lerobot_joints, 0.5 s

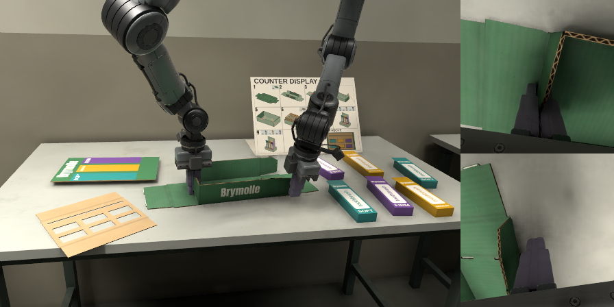R joints 13 8 -113 82 6 -82 49, 47 17 33, 23 -14 -96, -81 52 -27, 0. L joints 31 33 -90 81 -42 -39 -93, 285 173 15, 0 -1 -100, -55 -84 0, 6. Torso joints 679. Base. Camera -410 855 481, 60 -72 -34, -76 -65 3
{"right_j1.pos": 12.5, "right_j2.pos": 8.2, "right_j3.pos": -113.5, "right_j4.pos": 81.9, "right_j5.pos": 6.2, "right_j6.pos": -82.3, "right_j7.pos": 48.9, "right_grip.pos": 0, "left_j1.pos": 31.4, "left_j2.pos": 33.1, "left_j3.pos": -89.8, "left_j4.pos": 81.2, "left_j5.pos": -42.2, "left_j6.pos": -39.2, "left_j7.pos": -93.2, "left_grip.pos": 7, "t1.pos": 678.6, "forward.pos": 0.0, "left.pos": 0.0, "turn_left.pos": 0.0}

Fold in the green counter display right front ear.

{"right_j1.pos": 14.2, "right_j2.pos": 16.6, "right_j3.pos": -109.0, "right_j4.pos": 87.8, "right_j5.pos": 4.2, "right_j6.pos": -78.6, "right_j7.pos": 46.4, "right_grip.pos": 0, "left_j1.pos": 31.2, "left_j2.pos": 32.2, "left_j3.pos": -90.0, "left_j4.pos": 79.5, "left_j5.pos": -41.8, "left_j6.pos": -38.7, "left_j7.pos": -93.7, "left_grip.pos": 5, "t1.pos": 678.0, "forward.pos": 0.1, "left.pos": 0.0, "turn_left.pos": 0.0}
